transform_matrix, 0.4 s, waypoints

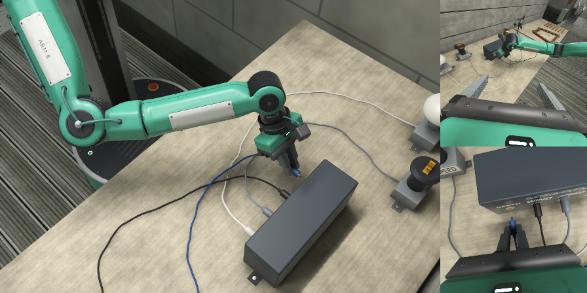R 741 -190 61, 44 -8 -89, -17 -98 1, 14. L 495 134 347, 32 -80 -50, -92 -38 3, 110. Camera 889 -692 932, -30 45 -84, 84 55 -1
right matrix: 0.879 -0.173 0.445 0.741 -0.151 -0.985 -0.085 -0.190 0.453 0.007 -0.892 0.061; gripper: 0.014
left matrix: 0.219 -0.923 0.317 0.495 -0.453 -0.384 -0.805 0.134 0.864 0.033 -0.502 0.347; gripper: 0.110

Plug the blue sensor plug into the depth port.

right matrix: 0.877 -0.173 0.448 0.759 -0.152 -0.985 -0.082 -0.192 0.455 0.004 -0.890 0.059; gripper: 0.000
left matrix: 0.219 -0.923 0.317 0.495 -0.454 -0.384 -0.804 0.134 0.864 0.032 -0.503 0.347
